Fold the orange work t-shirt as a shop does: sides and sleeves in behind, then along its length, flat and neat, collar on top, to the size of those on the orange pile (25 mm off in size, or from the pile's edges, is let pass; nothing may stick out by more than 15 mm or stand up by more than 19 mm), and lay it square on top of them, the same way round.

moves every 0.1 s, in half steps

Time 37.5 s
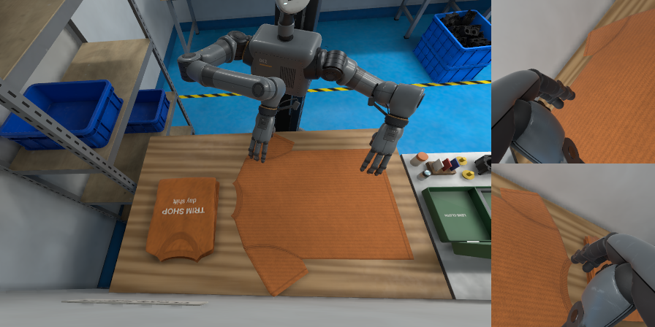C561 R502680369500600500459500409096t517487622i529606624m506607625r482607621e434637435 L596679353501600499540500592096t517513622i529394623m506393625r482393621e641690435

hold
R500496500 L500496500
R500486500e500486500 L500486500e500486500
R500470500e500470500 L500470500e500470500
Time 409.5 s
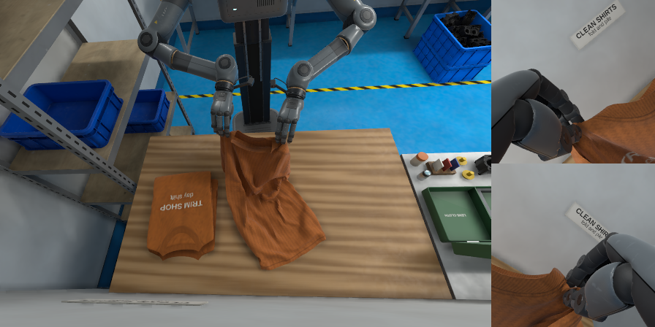C561 R467656370492587451487450414000t517545622i524558626m506556625r487550621e395628460 L518658362487587452524550583000t517452620i525440625m506441625r487448621e594627468

hold
hold
hold
hold
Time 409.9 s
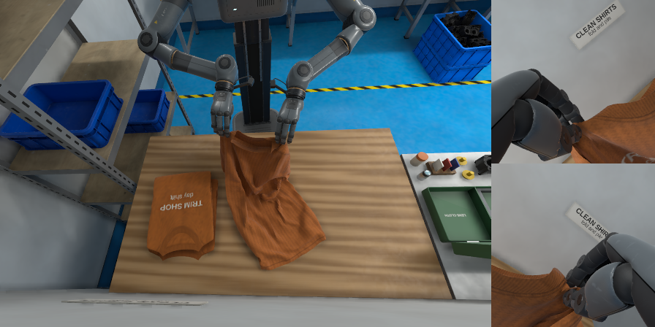C561 R467656370492587451487450414000t517545622i524558626m506556625r487550621e395628460 L518658362487587452524550583000t517452620i525440625m506441625r487448621e594627468

hold
hold
hold
hold
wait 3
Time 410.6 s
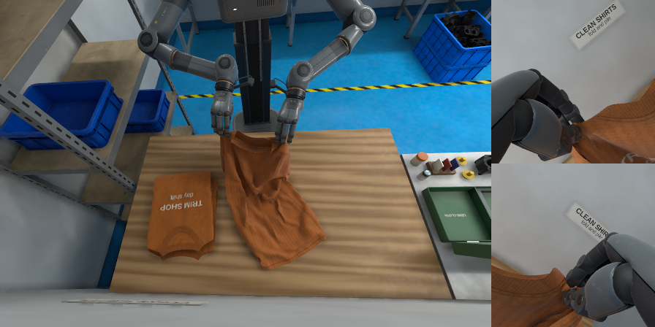C561 R467656370492587451487450414000t517545622i524558626m506556625r487550621e395628460 L518658362487587452524550583000t517452620i525440625m506441625r487448621e594627468

hold
hold
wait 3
Re493476490
Re487448477
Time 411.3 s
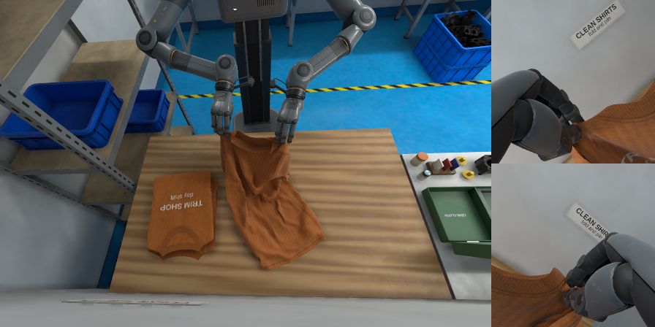C561 R467656370492587450487450414000t517545622i524558626m506556625r487550621e394626459 L518658362487587452524550583000t517452620i525440625m506441625r487448621e594627468

Re487436471
Re491434473
Re495434474
Re500436476
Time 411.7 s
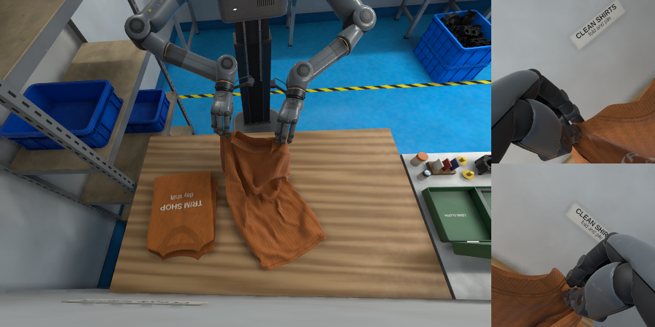C561 R467656370492586450487450415000t517545622i524558626m506556625r487550621e393612453 L518658362487587452524550583000t517452620i525440625m506441625r487448621e594627468

Re504438478
Re509440478
Re509436481
R500502500e515446481 L501500501
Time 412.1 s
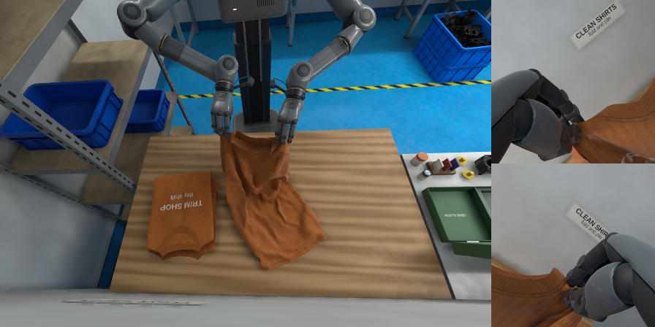C561 R467656370493587450487450414000t517545622i524558626m506556625r487550621e394598448 L518658362487587452524550583000t517452620i525440625m506441625r487448621e594627468

R504510504t503517493i499484494m500492496 L507502507
R509522510t502515493i499485494 L512506513499498501500
R515530513 L516508515
R518534514 L518510516
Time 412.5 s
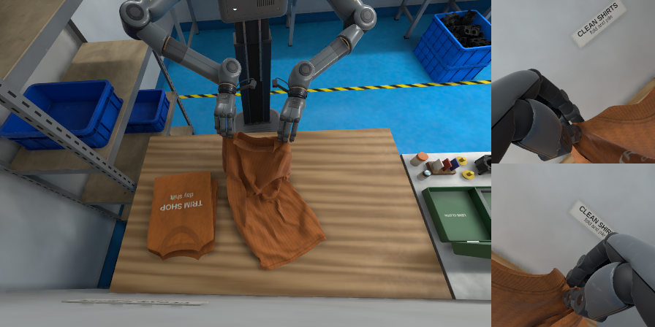C561 R469661372492587451487450414000t517545622i524558626m506556625r487550621e397598446 L520660365487586451523550583000t517452620i525440625m506441625r487448621e595628471

R521536514t502515494 L519510518500498500500
R523536517 L522514518
R525536518 L525514518500498500500
R526536520e523522490 L525514521500498500500
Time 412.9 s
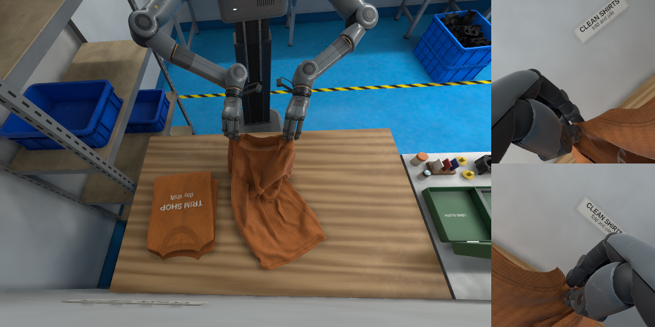C561 R475669376492587451487450414000t517545622i524558626m506556625r487550621e401604445 L525663369487586451522550584000t517452620i525440625m506441625r487448621e599630476

R529536520500498500500e526524490 L526514522500498500500
R532536520500496500500e524524491 L529514520500496500500
R534536523501496499500e526526493 L530516521
R534536523501496499500e527526494 L532516523500498500500
